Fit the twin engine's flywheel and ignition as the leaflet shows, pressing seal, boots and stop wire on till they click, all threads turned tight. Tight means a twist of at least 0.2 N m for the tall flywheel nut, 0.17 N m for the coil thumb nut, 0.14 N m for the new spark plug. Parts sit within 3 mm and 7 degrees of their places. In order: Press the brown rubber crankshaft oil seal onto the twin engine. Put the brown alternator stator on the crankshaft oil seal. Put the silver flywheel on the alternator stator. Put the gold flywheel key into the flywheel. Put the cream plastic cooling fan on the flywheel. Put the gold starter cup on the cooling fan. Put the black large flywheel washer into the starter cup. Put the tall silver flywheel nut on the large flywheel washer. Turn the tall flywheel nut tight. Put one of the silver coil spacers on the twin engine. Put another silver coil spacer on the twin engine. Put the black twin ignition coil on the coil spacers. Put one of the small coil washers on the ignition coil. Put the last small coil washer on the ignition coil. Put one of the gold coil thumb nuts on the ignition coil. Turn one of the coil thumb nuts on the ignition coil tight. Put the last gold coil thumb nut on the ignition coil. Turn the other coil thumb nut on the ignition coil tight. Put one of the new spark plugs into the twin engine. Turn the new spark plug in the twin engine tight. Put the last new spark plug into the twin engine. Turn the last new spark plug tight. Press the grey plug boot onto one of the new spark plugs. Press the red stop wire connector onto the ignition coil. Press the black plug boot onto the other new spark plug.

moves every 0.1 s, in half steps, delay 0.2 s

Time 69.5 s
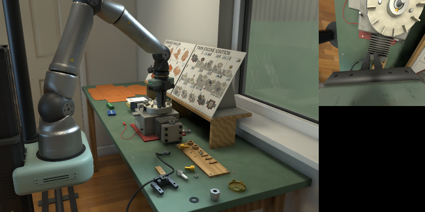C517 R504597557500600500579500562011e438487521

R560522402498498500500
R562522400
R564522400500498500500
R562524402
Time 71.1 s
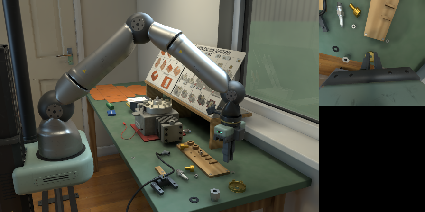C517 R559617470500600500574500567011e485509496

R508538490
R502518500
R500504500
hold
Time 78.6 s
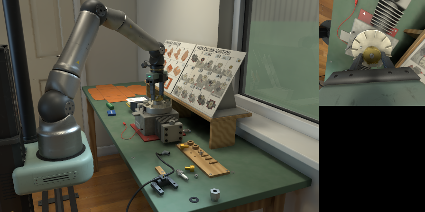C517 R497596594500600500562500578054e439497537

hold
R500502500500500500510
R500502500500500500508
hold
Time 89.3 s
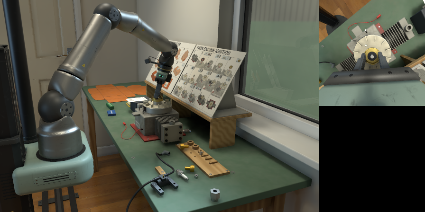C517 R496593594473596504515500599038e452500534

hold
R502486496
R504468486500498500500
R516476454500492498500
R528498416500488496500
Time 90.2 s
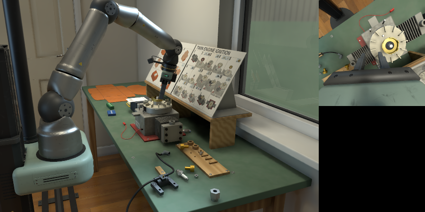C517 R503590574477597502505499600037e451494525

R536512388500484494500
R536512388500484494500
R538512386500484494500
R538512388500484494500
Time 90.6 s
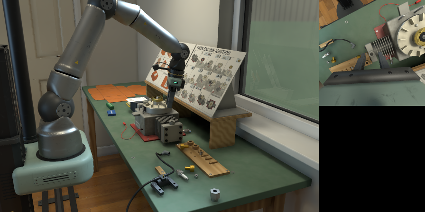C517 R511593549481598500493499600037e451490517

R536514388498484494500
R536514388498484494500
R536518388500484494500
R534522390502484494500
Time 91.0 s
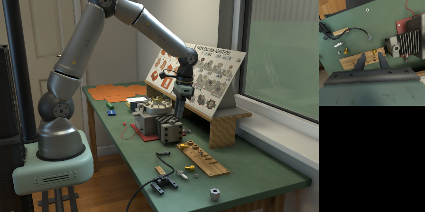C517 R519596525485599498480499598037e454489508

R532526392502484494500
R532528390500484494500
R532530390500484494500
R530530390502486494500
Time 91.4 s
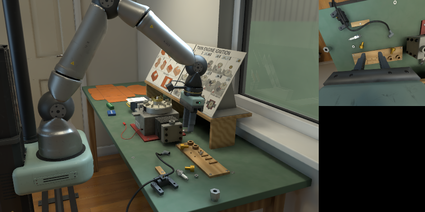C517 R527601500490599498468499595037e459489501

R530528390502486494500
R532528392502484492500
R532530392502484492500
R530530390502484494500
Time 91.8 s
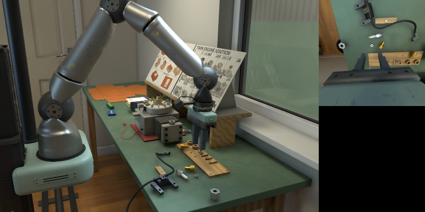C517 R534607476494600498457499591037e466493492

R530530394502484494500e538530450
R528534400502486494500
R518540434500490496500
R508544472
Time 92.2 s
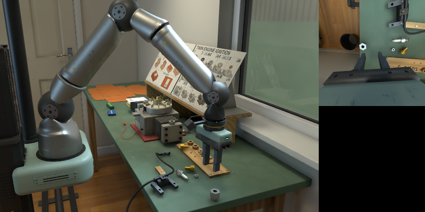C517 R541614452499600500447499585037e475498481

R502532496
hold
hold
hold
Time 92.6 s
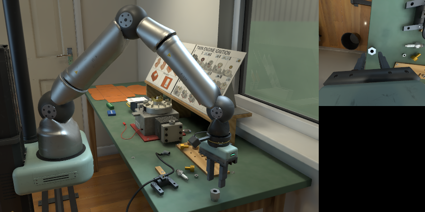C517 R543622446500600500444500583037e480504475

R500524500500506500505
R498548502500512500500
R498552502
R500538500
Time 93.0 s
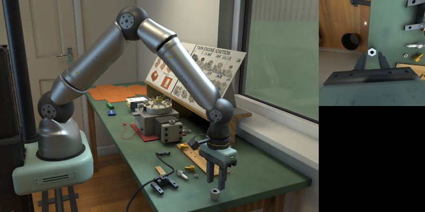C517 R543625446500600500447500585042e481505475

R500522500
hold
hold
hold
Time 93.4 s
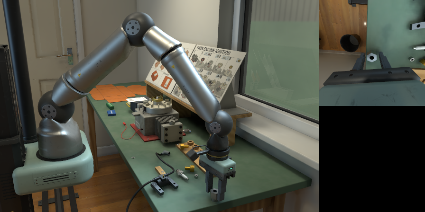C517 R543632446500600500449500586042e485509474

R500500500500500500472
hold
hold
hold
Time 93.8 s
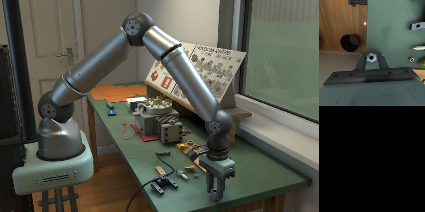C517 R543632446500600500449500586026e485509474

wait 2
R502474500
R500450504
R494440522500496500500
R490442544500492500500
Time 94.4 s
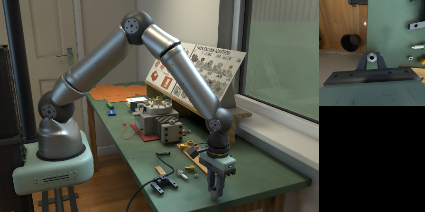C517 R543629446500600500449500586026e484508474

R486442572500488500500
R482444592500484500500
R478446600500482500500
R476452602502480502500
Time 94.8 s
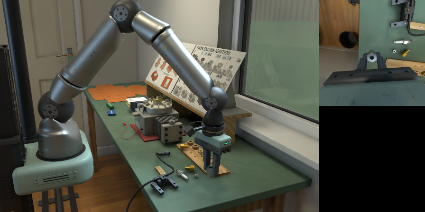C517 R540616458501600500443500582026e476500480

R474460604500480502500
R470466606500482500500
R466472608500482500500
R466476608500482500500
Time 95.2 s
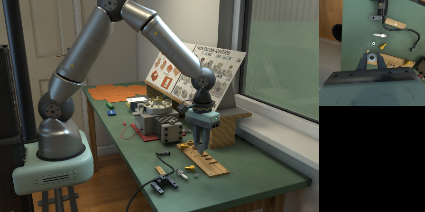C517 R534606481500600500431500572026e465492489

R466476608500482502500
R466476608502482502500
R466476608502482500500
R466476608500482500500
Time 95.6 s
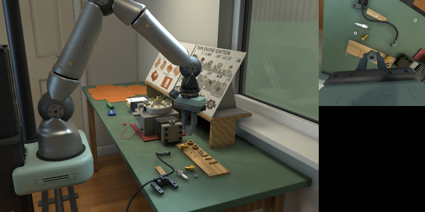C517 R527600505500600500422500562026e456487495

R466474610500482500500
R466476610500482500500
R466476608500482500500
R464476608502480500500
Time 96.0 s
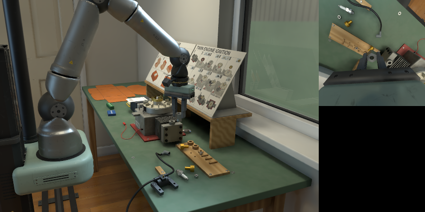C517 R519595529500600500414500551026e450485501

R466476608502480500500
R466478608500482502500e492508538
R466478608500482502500
R464476610500482500500
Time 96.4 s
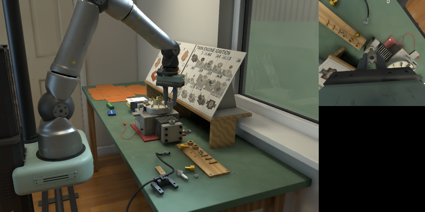C517 R511590553500600500407500538026e447485506

R466474608500482500500
R466478608500482500500
R468480604502482500500
R468486594502484500500
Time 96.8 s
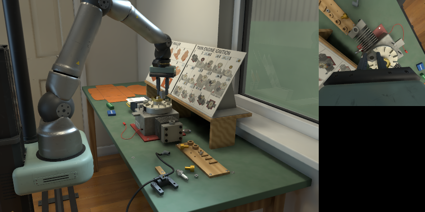C517 R503585577500600499403500525026e447488515

R480510560500490500500
R492530524
R500524504
hold
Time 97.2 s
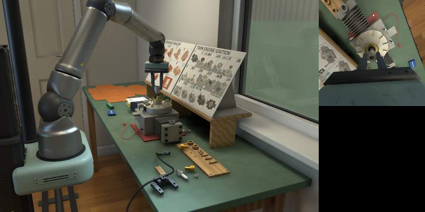C517 R497585593500600499401500515026e448493524

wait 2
R502500500
R502502500
R502506498
R500508498
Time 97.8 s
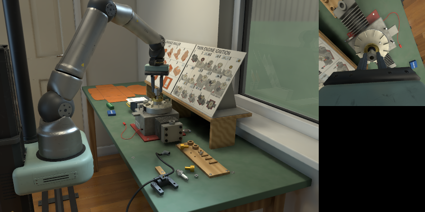C517 R497587594500600500401500515026e449493525

R500510500
R500510500
R500510500
R500510500
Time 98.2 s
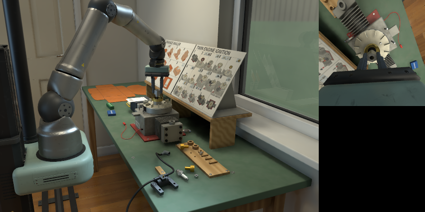C517 R498589593500600500401500515026e449494526

R500508500
R500506500502498500500
hold
hold
